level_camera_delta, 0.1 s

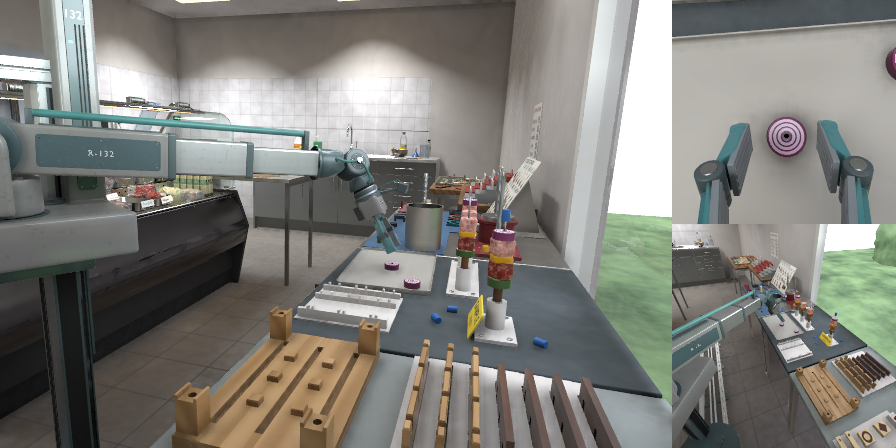R 151 279 1123, 48 87 -14, -29 0 -96, 48. Base. Camera 1167, 1 20 98, 100 -3 0

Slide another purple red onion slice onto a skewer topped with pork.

R500522499 B500500500
